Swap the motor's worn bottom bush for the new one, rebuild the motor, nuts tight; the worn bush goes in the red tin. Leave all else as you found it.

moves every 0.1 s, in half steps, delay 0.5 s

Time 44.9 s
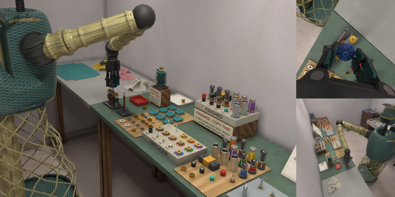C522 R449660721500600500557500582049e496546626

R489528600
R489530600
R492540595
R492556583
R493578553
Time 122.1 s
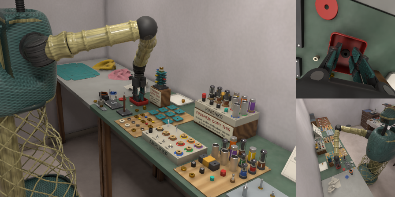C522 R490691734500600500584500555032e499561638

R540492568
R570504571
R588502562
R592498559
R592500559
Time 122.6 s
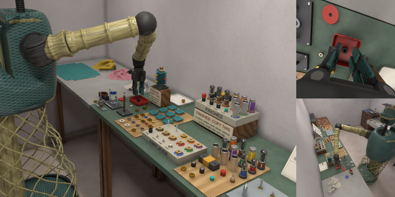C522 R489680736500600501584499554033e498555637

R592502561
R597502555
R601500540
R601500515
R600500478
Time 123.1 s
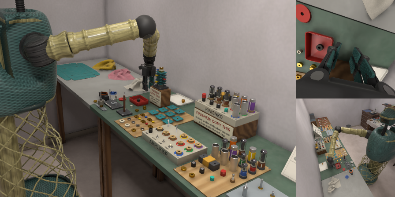C522 R505679752499600500584501554036e497562650

R592500447
R582500425
R575500416
R574500417499500498500
R571504422
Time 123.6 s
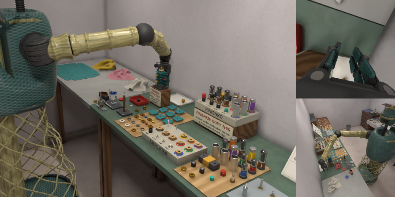C522 R534679766499600500584501554036e496574662

R562514430
R546526447
R524530471
R508524492
R500512500
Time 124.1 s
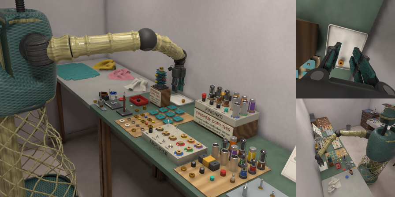C522 R557679747499600500584500554036e500578650

hold
R498498501
hold
hold
hold
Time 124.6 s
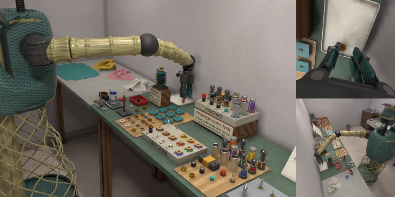C522 R568685735499600500584500554036e501583645

R499498502
hold
hold
R498500501
hold
hold
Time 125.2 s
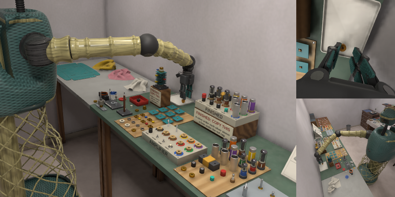C522 R568685735500600500584500554036e501584645

R489506499
R481516499
R483524498e500500500
R487526499
R492520500
R498510499
hold
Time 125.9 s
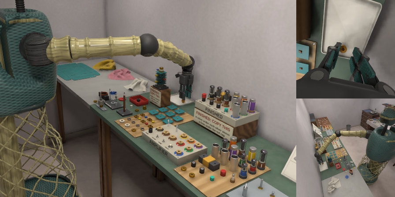C522 R566686735500600500584500554036e501583645

hold
R498498501500500500474
hold
hold
hold
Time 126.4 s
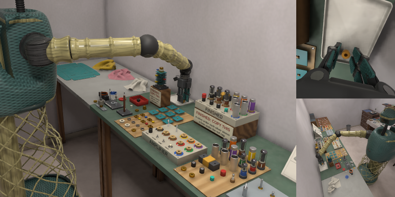C522 R564691735500600500584500554036e501585645

hold
hold
R501486502
R499470502
R492444510
R481430522
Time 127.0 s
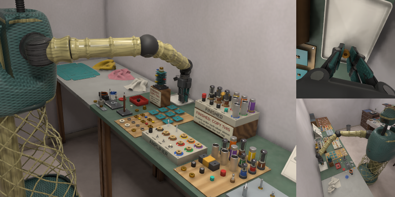C522 R564691735500600500584500554019e501585645

R461440547
R442468573
R433490585
R432498588
R429498585
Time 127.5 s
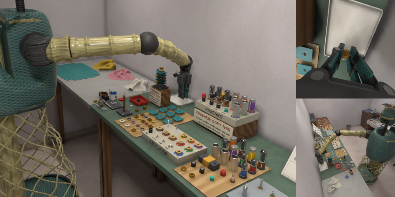C522 R563683736500600500584500554019e501581644

R423498576
R411500554
R403500525
R400498489e500458477
R401496460e504452458
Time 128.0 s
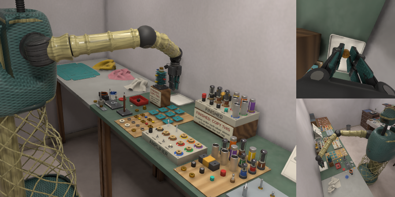C522 R547677757500600500584500554019e499575654

R403496446
R405498444
R404500442
R404498442
R406498442
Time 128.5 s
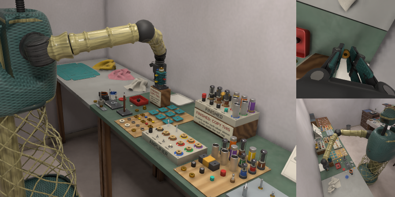C522 R521677764501600500584499554019e496569659

R406498442
R405498444
R405498444
R405498444
R405500444
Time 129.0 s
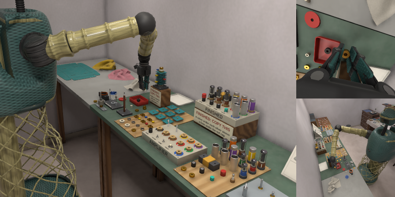C522 R495677748501600500584499555019e497557646

R406500442
R409504445
R424524456
R442544468499500502500
R468546481
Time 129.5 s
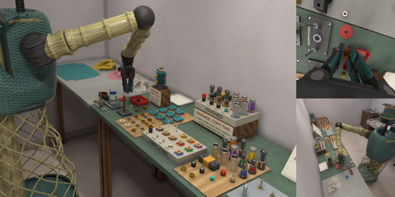C522 R469677733501600500584499555019e496549639

R490534492
R498518499
hold
hold
hold
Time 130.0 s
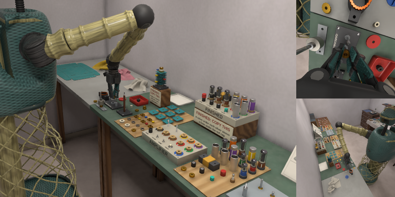C522 R449683721500600500584500554019e495548640

hold
hold
R502498499
hold
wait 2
R498502501
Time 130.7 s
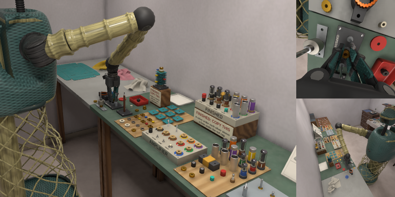C522 R449687720500600500584500554019e496551642

R498504499
R499506498
R500504500
R500502500
R500500500
R502500499
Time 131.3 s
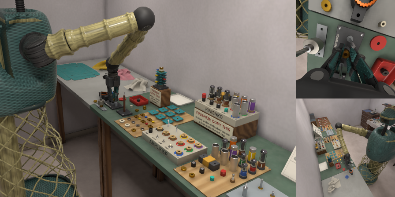C522 R449687720500600500584500554019e496551642

R501500502
R499500502
R497500503
R496500501
R496500499
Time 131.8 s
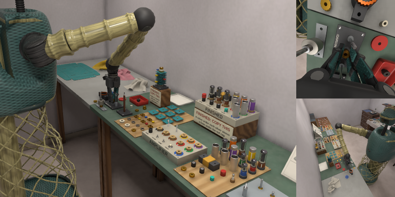C522 R449688720500600500584500555019e496551642

R499500496
hold
hold
R501500502
R501502502
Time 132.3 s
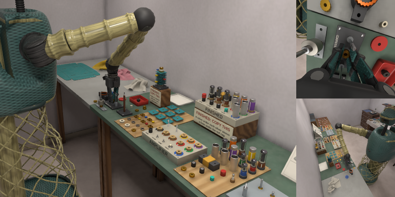C522 R449688720500600500584500554019e496552643

R500506500
R500508500
R500508500
hold
hold
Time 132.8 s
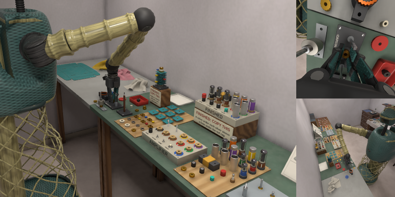C522 R449688720500600500584500554019e496552642

hold
R498500501500500500513
hold
hold
hold
R500492500
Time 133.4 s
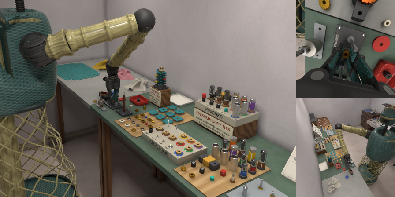C522 R449690720500600500584500554019e496553643

R500482500
R500462500
R500436500
R501416504
R502406506e483446459
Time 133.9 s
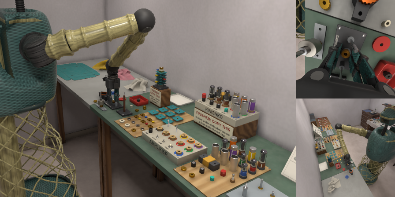C522 R449690720500600500584500555032e496553643

R513422526e488462476
R534460559e494488518
R547492585500500500532e498510550
R549510593e501522560
R543532578e503534561
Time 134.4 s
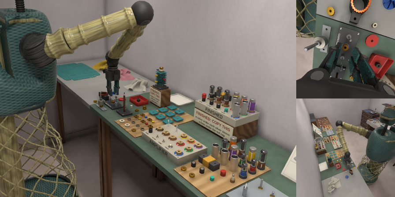C522 R449674720500600500584500555032e494543638

R528564551e508548556
R515586527e510554547
R505590511e510552537
R500574500e507544527
R499548496e504530515
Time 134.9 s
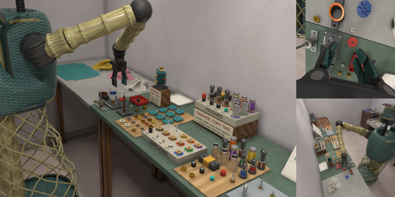C522 R459667739500600500584500554065e492541643

R498524499e502514508
R498510501e501506504
R500502500e501504502
hold
hold
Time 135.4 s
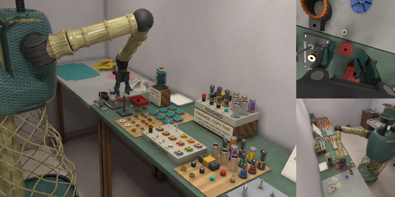C522 R462688744500600500584500554064e494554655

R500508500
R500518500
R500522500
R500520500
R498512501
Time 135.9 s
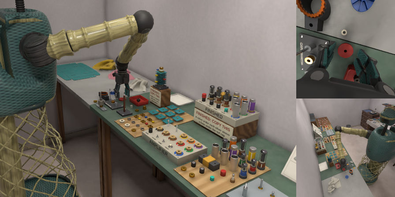C522 R462690744500600500584500554064e495556656

R498504501
hold
R500500500500500500479
hold
hold
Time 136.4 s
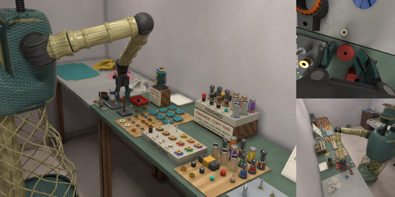C522 R462694744500600500584500554064e495559657

hold
hold
R500500500500500500494
hold
hold
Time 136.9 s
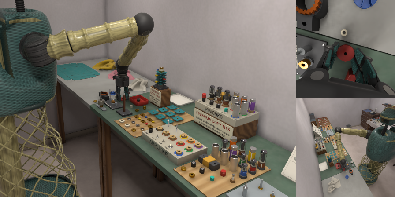C522 R462695744500600500584500554047e495560657

R500486500
R500470500
R498444501
R498420501
R498402499
R493400489
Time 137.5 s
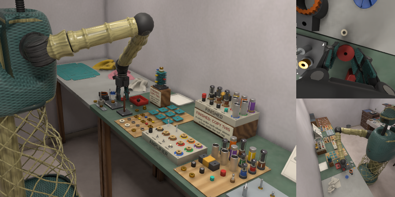C522 R462695744500600500584500554046e495560657

R480416462
R463438437498500501500
R454464417
R451492414
R460536432
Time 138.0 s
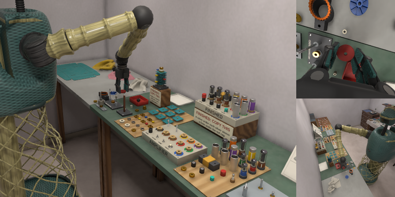C522 R462677743500600501584499554046e493549651

R474574455
R488592478e519554526
R496588493e518558530
R498564499
R498538501
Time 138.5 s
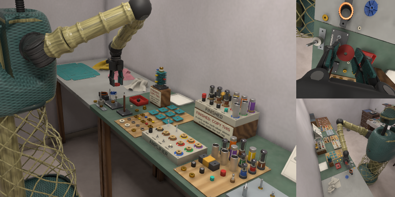C522 R452663726500600501584499555046e491537635

R498516501
hold
hold
hold
R500500500
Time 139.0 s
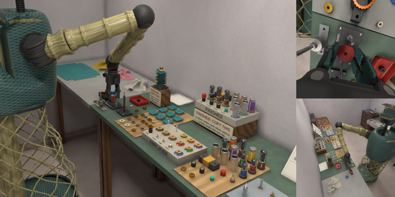C522 R449684720500600500584500554046e495549641

R502504499
R502506499
R500504500
R500502500
R502500499
hold
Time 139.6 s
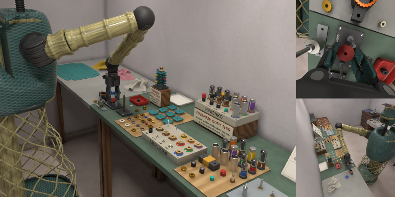C522 R449686720500600500584500554046e496550642

R501500504
R499500504
R495500503
R494500500
R495500497
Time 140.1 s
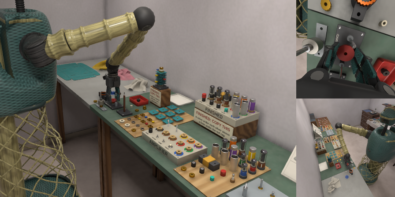C522 R450687720500600500584500554046e496551642

R499500496
R501500496
R501500498
R502502501
R501504502
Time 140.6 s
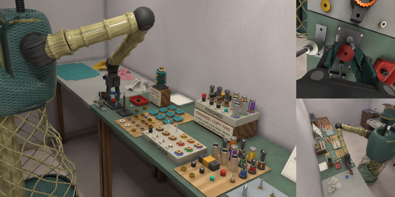C522 R449687720500600500584500554046e496551643

R499506502
hold
R500502500
hold
hold
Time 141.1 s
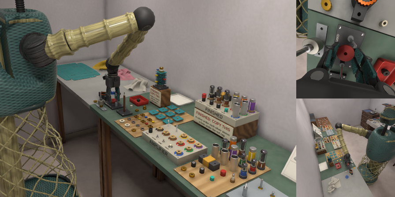C522 R449688720500600500584500554046e496551642

R500500500500500500514
hold
hold
hold
hold
R498492501
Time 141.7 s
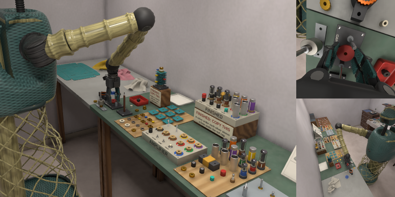C522 R449688720500600500584500554046e496551643

R498480501
R500460500
R500438500
R498420501
R493412498
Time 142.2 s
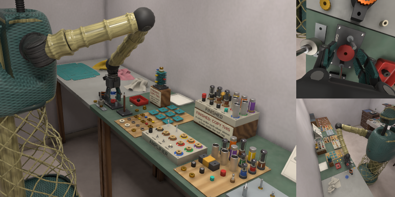C522 R449688720500600500584500554061e496551642

R471432483e487460466
R441462464500500500494
R431482456
R436490459498500501500
R451494469
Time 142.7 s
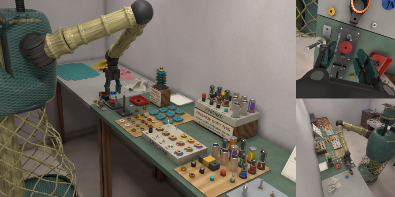C522 R449673720500600500584500555061e493542637

R471498483
R485500491
hold
hold
hold
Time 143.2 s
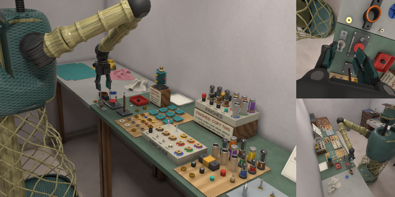C522 R434664710501600500584499555055e490534632

R500510500
R500520500
R500536500
R498548501
R498554501
R500556500
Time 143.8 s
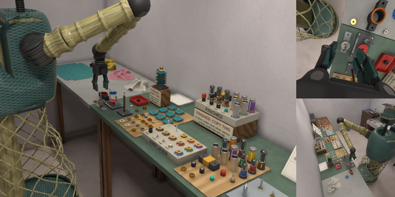C522 R431664708500600500584500554055e490533633

R500556500e516548521
R499552498
R499540498
R498524501
R498512501
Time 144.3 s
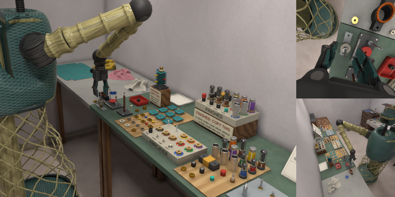C522 R431675708500600500584500554055e492540639

R500506500
hold
hold
R499498502500500500471
hold
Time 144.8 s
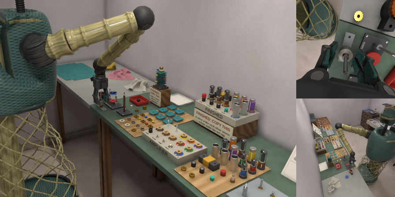C522 R431687708500600500584500554055e495550644

R500500500
hold
hold
hold
R500490500
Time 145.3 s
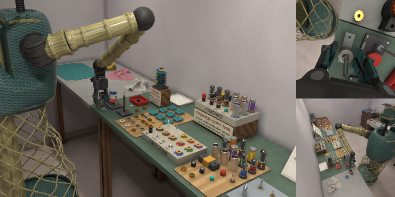C522 R432688708500600500584500554054e495551644

R500478500
R499454502
R503434503
R520428513
R542434526e488458460
R562458542
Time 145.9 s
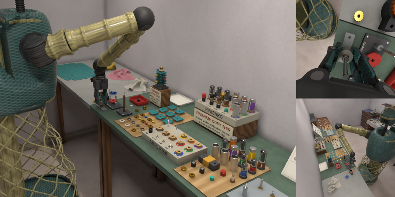C522 R432687708500600500584500554035e495550644

R570488548
R558520539
R538540525
R518540512
R505528505
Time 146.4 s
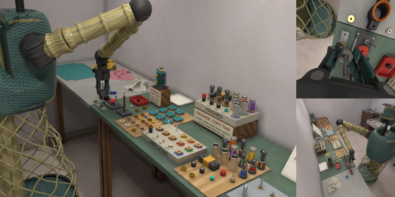C522 R436671711500600500584500554035e492538636

R500512500
hold
hold
hold
R498498501
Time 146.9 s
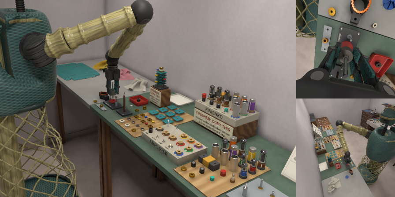C522 R449675720500600499584501554035e493542638

R498502501
R498504501
R500504500
R500504500
R498506501
R498508501
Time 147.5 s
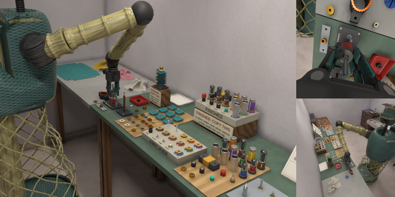C522 R449678720500600500584500554035e494544639

R500510500
R500510500
R500508500
R500508500
R498508501
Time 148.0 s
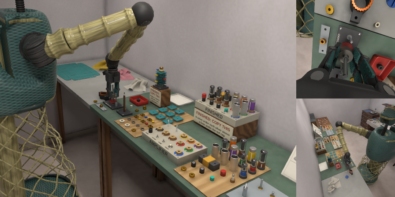C522 R449680720500600500584500554035e494545640

R498508501
R500506500
hold
R500500500
hold
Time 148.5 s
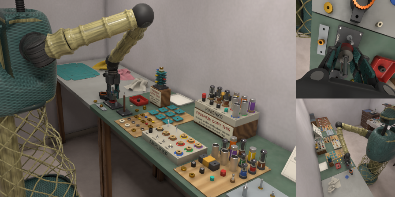C522 R449683720500600500584500554035e495547641

hold
R500502500500500500515
hold
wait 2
R498492501
R498480501
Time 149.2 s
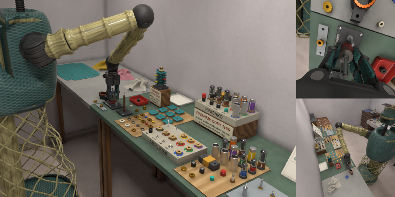C522 R449684720500600500584500554035e495548642

R500460500
R500434500
R498414501e485452458
R497402503
R487412522
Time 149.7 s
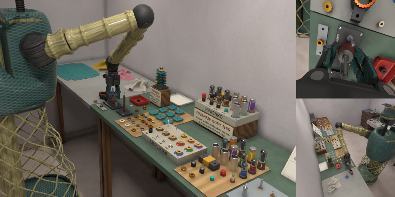C522 R449684720500600500584500554051e495548642

R468436552
R454466576500500500521
R446488588
R444504587
R445516584
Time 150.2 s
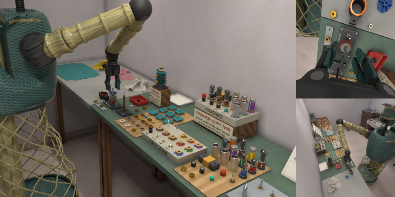C522 R449665720500600500584500554051e491536633

R456542569
R474576542
R488594518
R497592503
R499574498
